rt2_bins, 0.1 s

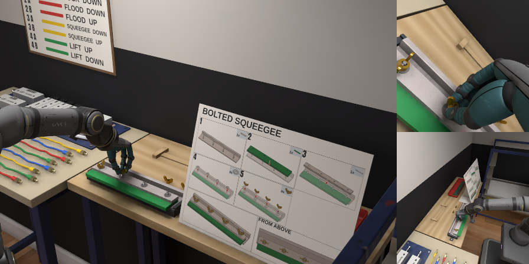R 529 103 63, 0 0 -100, 100 1 0, 6, tips 13 27 105, 18 47 106, 3 45 106. Base. Camera -307 -802 784, 71 54 -45, 60 -80 -2

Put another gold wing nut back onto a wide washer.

0 128 128 127 128 128 128 255 128 128 128 128 128 128 128 128 128 128 128 128
